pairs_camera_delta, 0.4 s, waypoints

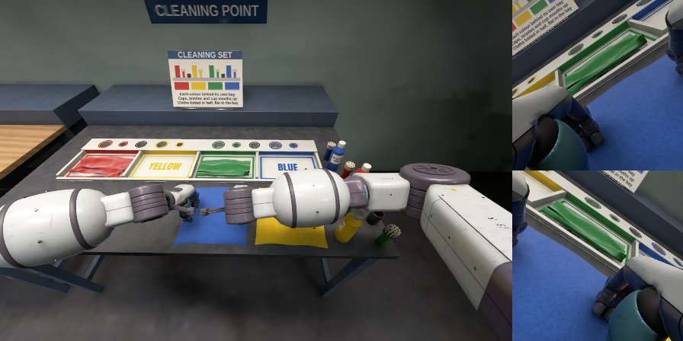R -56 157 697, 0 69 72, 3 -72 69, 42, tips 21 27 153, 30 89 154, 5 89 155. L -246 155 701, 0 70 71, -2 71 -70, 42, tips 21 -27 153, 30 -89 155, 5 -89 155. Base. Head 0 46. Camera 633, 0 -70 -72

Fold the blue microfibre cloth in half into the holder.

R: position x=+0 y=+4 z=+4 grip=+1 thumb thumb_x=+0 thumb_y=+0 thumb_z=+0 index index_x=+0 index_y=+0 index_z=+0 middle middle_x=+0 middle_y=-2 middle_z=+0 | L: position x=+0 y=+4 z=+4 grip=-1 thumb thumb_x=+0 thumb_y=-1 thumb_z=+0 index index_x=+0 index_y=+1 index_z=+0 middle middle_x=+0 middle_y=+1 middle_z=+0 | base forward=+0 left=+0 turn_left=+0.0 | head pan=+0.1 tilt=+0.0
